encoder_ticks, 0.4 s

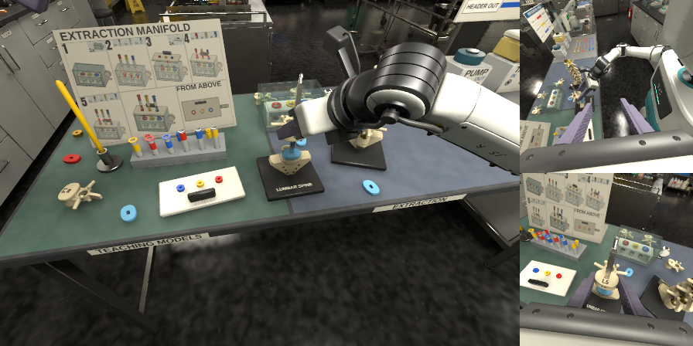R joints 76 33 -67 113 -129 76 47, 560 -30 149, 63 35 -69, 48 -88 0, 51. L joints 120 62 -60 108 -43 89 -5, 324 145 427, 19 -70 -69, -97 -26 0, 67. Torso joints 372. Base. Head 5 46. Camera 150 7 441, 69 6 -72, 9 -100 0
2908,2421,1286,3336,581,2916,2582,51,3414,2755,1363,3273,1559,3059,1987,67,372,0,0,2048,2106,2574

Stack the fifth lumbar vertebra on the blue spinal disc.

2854,2430,1258,3339,520,2873,2590,42,3414,2755,1363,3273,1559,3059,1987,67,372,0,0,2048,2106,2574
